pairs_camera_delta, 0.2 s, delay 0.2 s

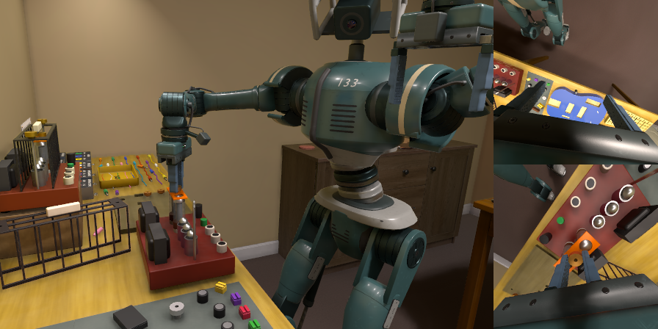R -183 55 906, -2 97 25, -20 24 -95, 25. L 272 -96 511, -3 97 25, 56 22 -80, 110. Base. Camera 437, 2 -97 -25

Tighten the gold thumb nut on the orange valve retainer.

R: position x=-1 y=+0 z=+0 rotation rx=-1.2 ry=+48.3 rz=+12.4 grip=-25 | L: position x=+0 y=+0 z=+0 | base forward=+0 left=+0 turn_left=+0.0
